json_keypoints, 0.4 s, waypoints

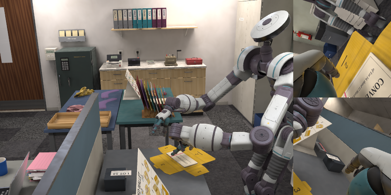R 773 -34 952, 33 28 -90, 68 59 44, 85, tips 21 -13 152, 22 129 153, 8 54 93. L 647 68 860, 16 -55 -82, 96 28 0, 79, tips 22 10 153, 21 -124 154, 9 -54 93. Base. Camera 1187 1667 1714, -19 -94 -28, -98 20 -3
{"right": {"points": [733.1, -67.7, 1060.3, 737.5, -64.8, 929.4, 808.6, -2.8, 975.2], "thumb": [21.4, -13.4, 151.7], "index": [21.8, 129.4, 152.5], "middle": [8.0, 54.3, 92.6]}, "left": {"points": [627.9, 133.7, 958.4, 695.1, 82.1, 859.9, 599.9, 54.1, 859.6], "thumb": [21.6, 10.3, 152.9], "index": [21.4, -124.5, 154.4], "middle": [8.7, -54.3, 92.8]}, "base": [0.0, 0.0, 0.000]}

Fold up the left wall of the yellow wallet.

{"right": {"points": [733.2, -67.7, 1060.1, 737.3, -65.0, 929.1, 808.8, -2.6, 975.2], "thumb": [21.4, -13.5, 151.7], "index": [22.5, 129.7, 152.5], "middle": [8.0, 54.3, 92.5]}, "left": {"points": [620.7, 140.8, 963.8, 691.3, 96.8, 863.1, 596.3, 57.1, 866.6], "thumb": [21.5, 13.9, 151.8], "index": [21.4, -129.4, 152.4], "middle": [8.7, -54.6, 92.3]}, "base": [0.0, 0.1, 0.000]}
